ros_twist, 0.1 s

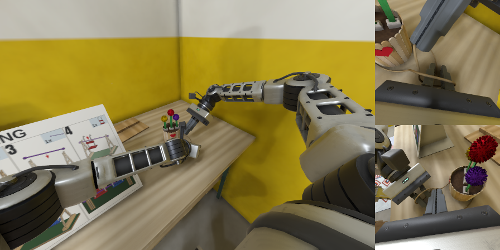R 478 -274 867, -3 74 -67, 100 4 0, 1. L 444 -282 796, 44 -61 -66, -81 -59 1, 16. Base. Camera 113 -47 1217, 68 -44 -59, -54 -84 0

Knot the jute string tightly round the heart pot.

right_twist: {linear: {x: 0.000, y: 0.000, z: 0.000}, angular: {x: 0.00, y: 0.00, z: 0.00}}
right_gripper: {position: 0.000}
left_twist: {linear: {x: 0.000, y: 0.000, z: 0.000}, angular: {x: -0.05, y: -0.03, z: -0.02}}
left_gripper: {position: 0.008}
cmd_vel: {linear: {x: 0.000, y: 0.000}, angular: {z: 0.00}}
